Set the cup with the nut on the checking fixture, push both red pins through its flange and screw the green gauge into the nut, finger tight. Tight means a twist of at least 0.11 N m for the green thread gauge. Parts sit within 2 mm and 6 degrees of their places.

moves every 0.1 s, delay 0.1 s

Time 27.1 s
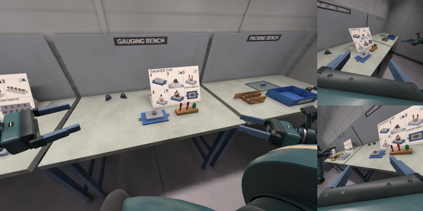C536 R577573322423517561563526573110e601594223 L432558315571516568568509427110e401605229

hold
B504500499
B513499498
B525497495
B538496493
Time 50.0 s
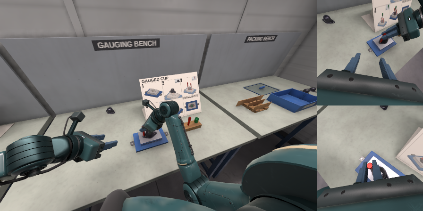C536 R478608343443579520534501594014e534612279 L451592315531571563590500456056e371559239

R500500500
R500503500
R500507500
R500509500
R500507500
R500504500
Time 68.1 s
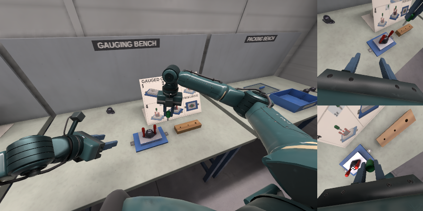C536 R509592352501600501600499491023e575554325 L451592315531571563590500456056e371559239

R466498488500482501500e476490508
R466499488500482500500e474492507
R467505488500482500500
R470510490500483500500
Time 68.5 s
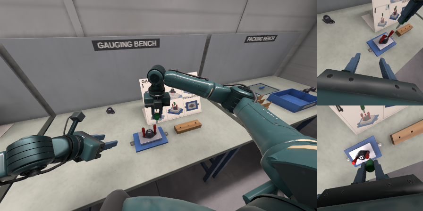C536 R496591348500600501599499515023e567551328 L451592315531571563590500456056e371559239

R481519494500488500500
R492522497500494501500
R499516499
hold
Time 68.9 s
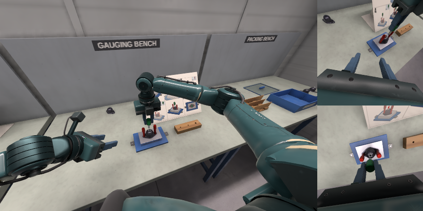C536 R488599345500600500595500533023e561555328 L452593315531571563590500456056e371559239

hold
hold
R500502503500500499500
R501505506
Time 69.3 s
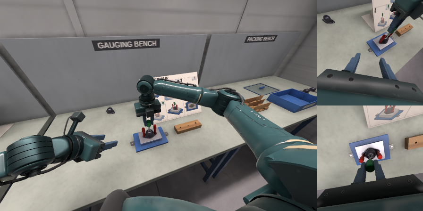C536 R488600345500600501595500532023e560555328 L451593315531571563590500456056e371559239

R500508504
R500508501
R500505500
hold
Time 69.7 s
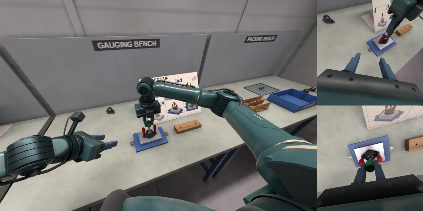C536 R488602346501600501595499532023e560556328 L451593315531571564590500456056e371559239

hold
R501503501499523500500
R501503501499545501500
R501503500500555501500
R501503500500555501500e501505499
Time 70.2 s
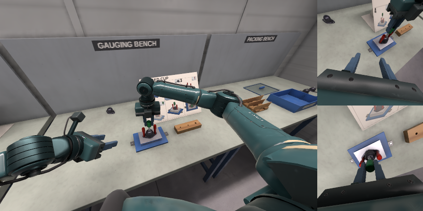C536 R488602347501600501600499492023e560557328 L451593315531571563590500456056e371559239

R501503500499556501500
R501503500499555501500
R501503500500555501500
R501503500500556501500
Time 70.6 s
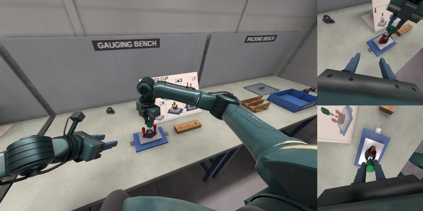C536 R488602346501600501564500423023e560559327 L451592315531571563590500456056e371559239

R501503500500557501500
R500503500500556501500e499505499
R500503500500556501500
R500503500500556501500
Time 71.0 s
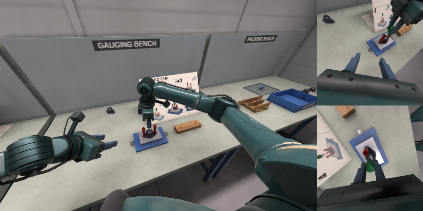C536 R488602346501600501488501401023e559562327 L451592315531571563590500456056e371559239

R500503499500556501500e502499500
R500503499500556501500
R500503500500556501500
R499503500500556501500e499504499
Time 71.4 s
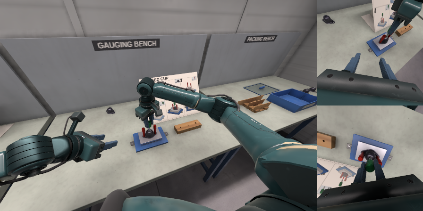C536 R488602346501600501420501440023e559563327 L451592315531571563590500456056e371559239

R499503500500556501500e501496501
R499503500500556501500
R499502500500556501500
R499502500500555501500e500504499
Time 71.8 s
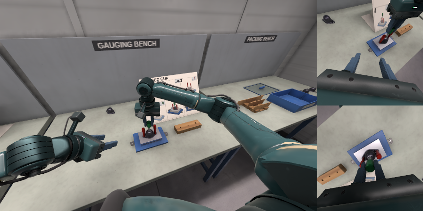C536 R488602346501600500401501517023e558563327 L451593315531571563590500456056e371559239

R499502501500555501500e503496501
R499502501500555501500
R499502501500556500500e499503499
R499502501501552500500
